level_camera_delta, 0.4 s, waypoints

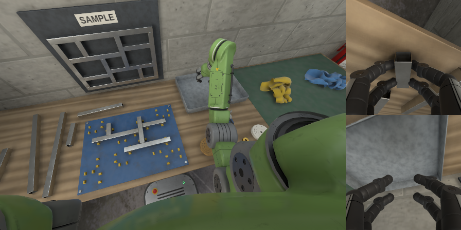R 184 497 551, 1 89 45, -100 0 2, 35, tips 18 -25 146, 18 26 146, -18 25 146, -18 -25 146. L -810 662 -69, -23 93 30, -79 0 -61, 19, tips 18 17 146, 18 -18 146, -18 -18 146, -18 17 146. Base. Camera 675, 0 85 52, 100 0 0

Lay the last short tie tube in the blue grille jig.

R501500500500500500499t500500500i500499500m500500500r500500500 L500488500500500500485t500490496i500517493m500517493r500483493 B500500500
